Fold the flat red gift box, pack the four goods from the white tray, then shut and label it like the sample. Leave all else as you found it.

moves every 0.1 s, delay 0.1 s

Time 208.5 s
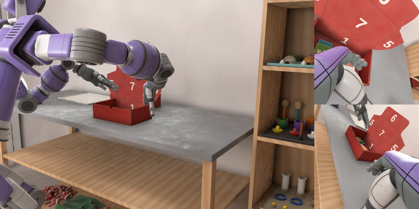C513 R497573557495599516472483595096t515488623i521605624m504606626r488607622e458512476 L445561626576534444462453420096t515512623i524395624m506394625r490460566e342584629

B497471528
B497473526
B497475524
B497479520
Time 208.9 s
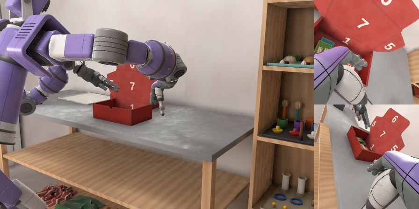C513 R504573559494599516464483592096t515488623i521605624m504606626r488607622e473512476 L447561624580534451469453417096t515512623i524395624m506394625r490460566e344584618

B498481518
B499484515
B499488512
B499492508
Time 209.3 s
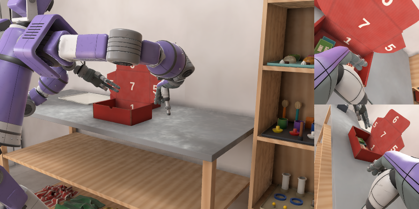C513 R509573561493599515459483590096t515488623i521605624m504606626r488607622e483512476 L448561623583534455473453416096t515512623i524395624m506394625r490460566e346584611

B499495505
hold
hold
hold
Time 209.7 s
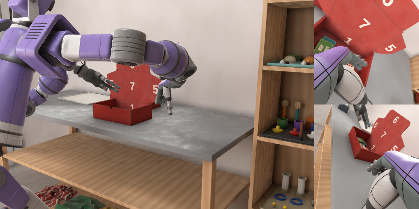C513 R510573562493599515458483589096t515488623i521605624m504606626r488607622e486512476 L448561623583534456474453415096t515512623i524395624m506394625r490460566e346584609

Lt507496502i500497499m500499500
Lt537473501i500491496m500491499r500501509
Lt558443487i501475486m499477495r498489537
Lt552417467i502469479m498461483r495445553
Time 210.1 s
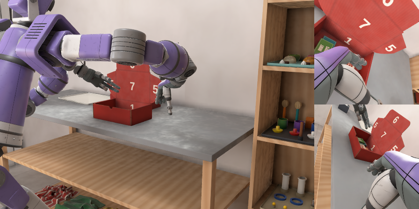C513 R510573562493599515458483589096t515488623i521605624m504606626r488607622e486512476 L448561623583534456474453415095t536500626i524390623m507389625r490461571e346584609

Lt513411453i502469475m498464479r493402527
Lt484434461r495410499
Lt480467481i500495495
Lt489490495i500502502m500499499r499482486
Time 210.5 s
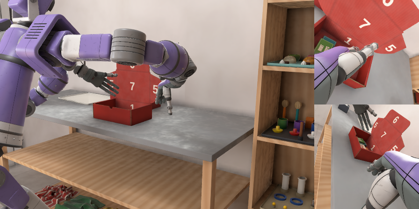C513 R510573562493599515458483589096t515488623i521605624m504606626r488607622e486512476 L448561623583534456474453415035t565403578i526357598m505349604r483367608e346584609

Lt498499500i499522514m500512509r500498497
Lt502502502i497544514m500536516r501519510
Lt504504503i497553503m500554509r503546513
Li498540494m500551498r503552505
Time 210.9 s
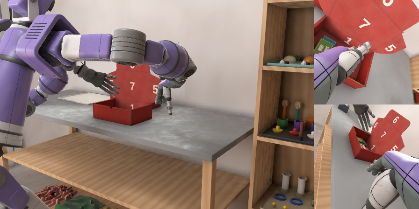C513 R510573562493599515458483589096t515488623i521605624m504606626r488607622e486512476 L448561623583534456474453415004t561400577i524390614m505372617r484370608e346584609

Lt502503502m500532493r502540496
Lt499501500i500507496
Lt502502500m500505498r501508496
Rt500503501i500499500r500499500 Lt502501500r501504497
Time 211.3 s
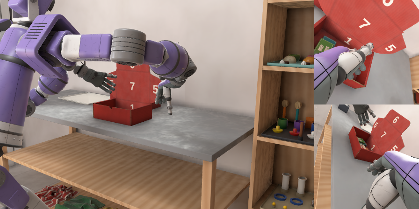C513 R510573562493599515458483589096t515488623i521605624m504606626r488607622e486512476 L448561623583534456474453415000t562403579i523419605m505415612r486419608e346584609

R494491514501503500500t500509502i500495501m500496500r500495500 L492499516501496497500
R486478536502508500500t500509501i500495501 L480496540502491492500r500501499
R480470551503511500500i500498500m500496500r500495500 L471495556502487488500
R478467555503512500500t500503500i500502499m500496500r500495500 L469495561502486487500
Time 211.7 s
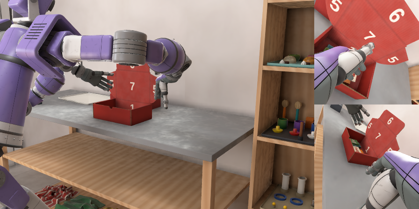C513 R506567572494598517465482592088t515497625i521596627m504602626r488602622e486512477 L443560634589528464478457412000t565404580i523420605m505416611r487422606e341584609

R479467555504512501500t500504500m500496500r500495500 L470495561502486488500
R480467553504512501500t500505500m500496500r500495500 L471495559502486488500e480499497
R479467554504512500500m500496500r500495500 L471495560503485488500e484499497
R479468553503512500500t500504500i500509498m500496500r500495500 L472495559503485488500e491500499
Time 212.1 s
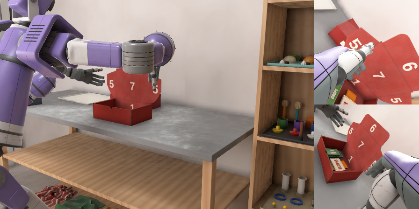C513 R496552595497597523482477596080t515501625i521595627m504598626r488596622e492519488 L429557661598511485490463407000t565404580i523420605m505416611r487422606e330584607

R479468554504513501500t500504500m500496500r500495500 L471496559502485487500
R480469553504512500500t500504500m500495500r500495500e511506555 L472496558502486488500
R479468553504512500500t500504500m500495500r500495500e507500561 L479497543502490491500
R479468554503513500500t500504500m500495500r500495500e503496564 L491499519501495496500
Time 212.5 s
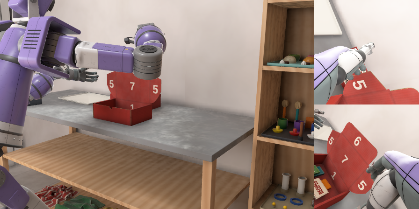C513 R486538619501596528500472596076t515506624i521602626m504592626r488590622e497524510 L416554687600493506503468405000t565404580i523420605m505416611r487422606e327584608

R480469553503512500500t500504500m500495500r500495500 L499500503
R480468553504512500500t500504500m500495500r500495500
R482474556504510500500t500503500m500495500r500495500
R485484561502507500500t500503500m500495500r500495500
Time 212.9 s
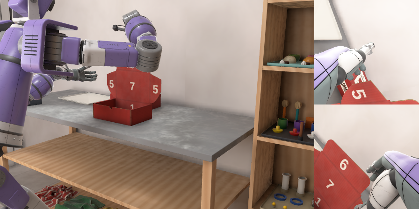C513 R477523643506594532517467593069t515510624i521602625m504586626r488584622e495521538 L415554689599492508505468405000t565404580i523420605m505416611r487422606e327583608

R490500559501505500500t500503500m500495500r500495500
R494517551t500503500m500495500r500495500
R498520534t500503500m500495500r500495500e486503524
R501512515t500503500m500495500r500495500
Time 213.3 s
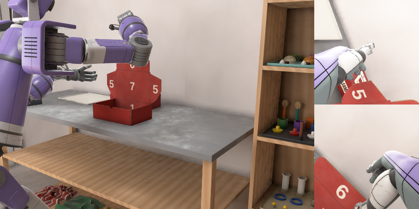C513 R472525666508594533522466592063t515513624i521602625m504580626r488578622e485519561 L415554689599492508505468405000t565404580i523420605m505416611r487422606e327584608

R502503502t500503500m500494500r500495500
Rt500503500m500494500r500495500
Rt500503500m500494500r500495500
Rt500503500m500494500r500495500
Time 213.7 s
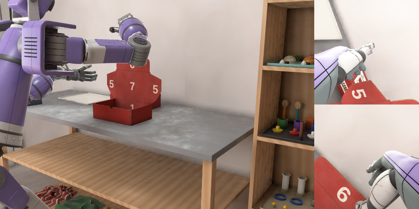C513 R472526668508594533522466591056t515517624i521602625m504573626r488572622e484519564 L415554689599492508505468405000t565404580i523420605m505416611r487422606e327583608

Rt500503500m500494500r500495500
Rt500503500m500494500r500495500
Rt500503500m500494500r500495500
Rt500503500m500494500r499495500
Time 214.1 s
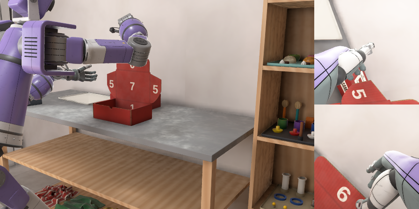C513 R472526668508594533522466591049t515520624i521602625m504566626r488566622e484519563 L415554689599492508505468405000t565404580i523420605m505416611r487422606e327583608

Rt500504500m500494500r499495500
Rt500504500m500494500r500495500
Rt500504500m500494500r500495500
Rt500504500m500494500r500495500
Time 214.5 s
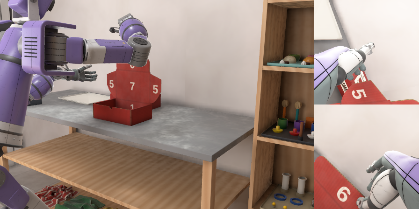C513 R472526668508594533522466591041t515524625i521602625m504559626r487560622e484519563 L415554689599492508505468405000t565404580i523420605m505416611r487422606e327583608

Rt500504500m500494500r500495500
Rt500504500m500494500r500495500
Rt500504500r500495500
Rt500504500
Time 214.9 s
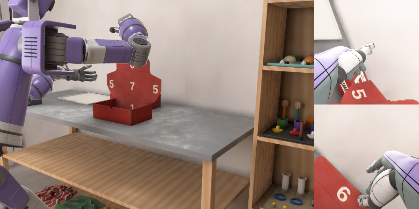C513 R472526668508594533522466591033t515529625i521602625m504552626r487554622e484519563 L415554689599492508505468405000t565404580i523420605m505416611r487422606e327583608

Rt500504500
Rt500504500
Rt500504500
Rt500505500
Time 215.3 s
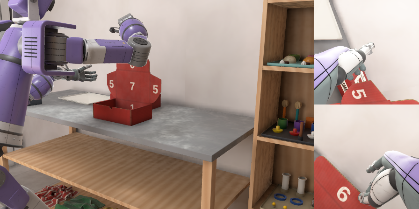C513 R472526668508594533522466591028t515533625i521602625m504550626r487551622e484519563 L415554689599492508505468405000t565404580i523420605m505416611r487422606e327583608

Rt500505500
Rt500505500
Rt500505500
Rt500501500i501503499
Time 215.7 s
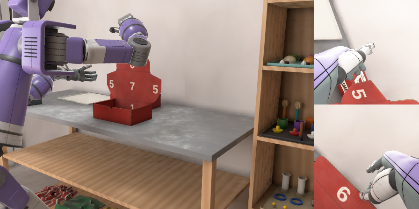C513 R472526668508594533522466591022t515539625i521602625m504550626r487551622e484519563 L415554689599492508505468405000t565404580i523420605m505416611r487422606e327583608

Ri501491502m500500499
Ri502480504
Ri502480504
Ri501480501
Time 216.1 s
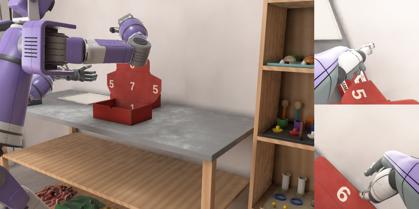C513 R472526668508594533522466591014t515539625i522587629m504550625r487551622e484519563 L415554689599492508505468405000t565404580i523420605m505416611r487422606e327583608

Ri499480500
Ri499480498
Ri499483497
Ri499491498
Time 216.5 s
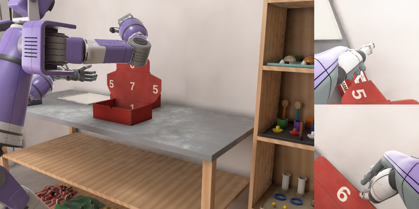C513 R472526668508594533522466591002t515539625i522563628m504550625r487551622e484519563 L415554689599492508505468405000t565404580i523420605m505416611r487422606e327583608

Ri499493498
Ri499494498
hold
Ri500497498
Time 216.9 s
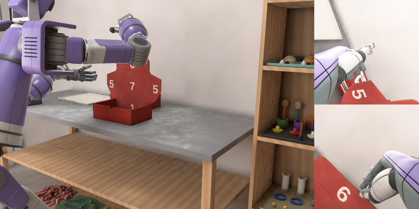C513 R472526668508594533522466591000t515539625i521553625m504550625r487551622e484519563 L415554689599492508505468405000t565404580i523420605m505416611r487422606e327583608

R500502500i500499499
R500506500
R500508501
R500508501
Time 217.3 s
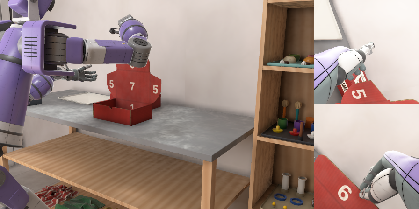C513 R472528668508594533522466591000t515539625i521552624m504550625r487551622e484520563 L415554689599492508505468405000t565404580i523420605m505416611r487422606e327583608

R497506495
R490506485
R485508478m500501501
R483510474499499500500
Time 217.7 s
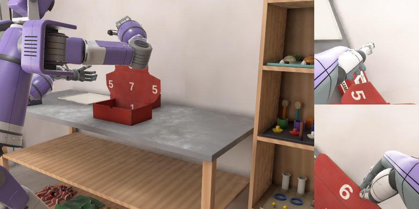C513 R469529664508594534522465591000t515539625i521552624m504549624r487551622e485521561 L415554689599492508505468405000t565404580i523420605m505416611r487422606e327583608

R483512475
R486514480
R490516485
R494518490
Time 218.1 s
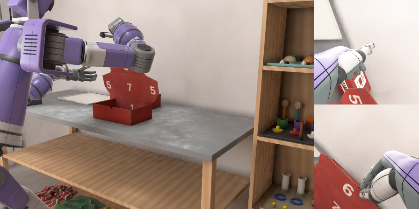C513 R462532654508593535521464591000t515539625i521552624m504547622r487551622e488524555 L415554689599492508505468405000t565404580i523420605m505416611r487422606e327583608

R496522493e503507492
R498527494t500502499
R500531496t499504498
R502530500t499505498
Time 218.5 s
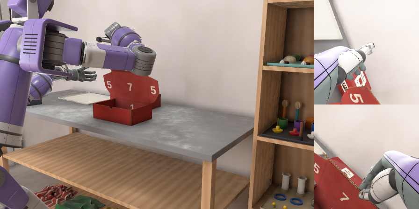C513 R460538650508594534521465591000t516538625i521552624m505545621r487551622e490527552 L415554689599492508505468405000t565404580i523420605m505416611r487422606e327584608

R502527502t499502500
R504526504t500501500
R507527509
R510526514t499500500
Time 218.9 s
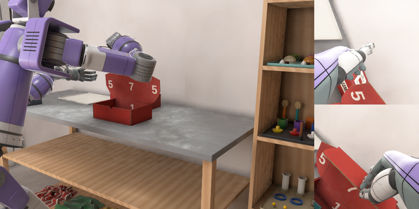C513 R461549652508594534521465591000t515539625i521552624m504547623r487551622e489533550 L415554689599492508505468405000t565404580i523420605m505416611r487422606e327584608

R510520513
R506512507m500502502
Rm500500501r500502501
hold
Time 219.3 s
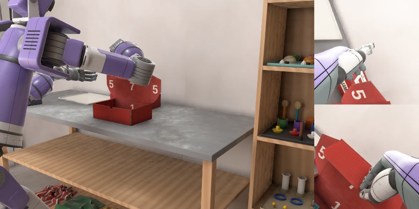C513 R464555656508594534521466591000t515539625i521552624m504549624r487550621e488536551 L415554689599492508505468405000t565404580i523420605m505416611r487422606e327584608

Rr500503501
R499491497
R496467490t500501500e505481500
R501454479m500502501r500499500e510474491
R515463465500501501500e514481472
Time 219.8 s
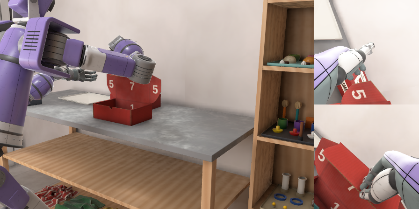C513 R463548654508594534521466591000t515539625i521552624m504548625r488552622e489533551 L415554689599492508505468405000t565404580i523420605m505416611r487422606e327584608

R525478462503503506500e515492459
R525493473507506515500
R523502482510509522500
R523506487511510523500
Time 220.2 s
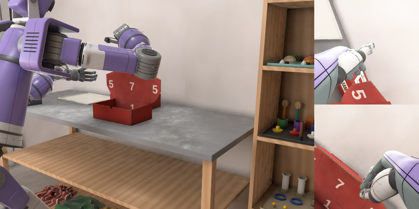C513 R471538640499593538530464588000t515539625i521552624m504550626r488550622e495529536 L415554689599492508505468405000t565404580i523420605m505416611r487422606e327584608

R524510488511510523500
R524510489512510523500
R524510488512510523500
R524511488512510523500
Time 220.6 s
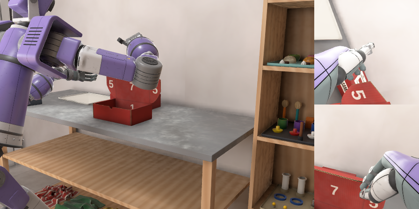C513 R481541636475580555555466576000t515539625i521552624m504550626r488550622e495536521 L415554689599492508505468405000t565404580i523420605m505416611r487422606e327584608

R523511489511510523500
R523512489511510523500e494507476
R520512491512509523500e494508481
R517512495512510523500
